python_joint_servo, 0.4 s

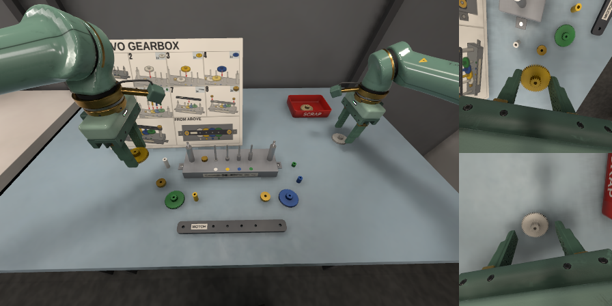R joints 110 60 -99 78 -119 102 83, 581 -438 35, 0 0 -100, 99 -12 0, 64. L joints 116 40 -90 110 138 -115 11, 497 161 123, 0 0 -100, -99 11 0, 46. Torso joints 186. Base. Head -8 49. Camera 215 -11 414, 65 -9 -75, -14 -99 0
right.servo_j([1.913, 1.048, -1.727, 1.364, -2.076, 1.783, 1.451])
right.gripper.move(0.064)
left.servo_j([2.029, 0.700, -1.571, 1.916, 2.405, -2.005, 0.200])
left.gripper.move(0.046)
torso.move(0.186)
base.move(0.000, 0.000, 0.000)
head.move(-0.139, 0.854)

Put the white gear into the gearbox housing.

right.servo_j([1.892, 1.044, -1.771, 1.366, -2.035, 1.699, 1.491])
left.servo_j([2.030, 0.700, -1.571, 1.916, 2.406, -2.006, 0.200])
left.gripper.move(0.036)
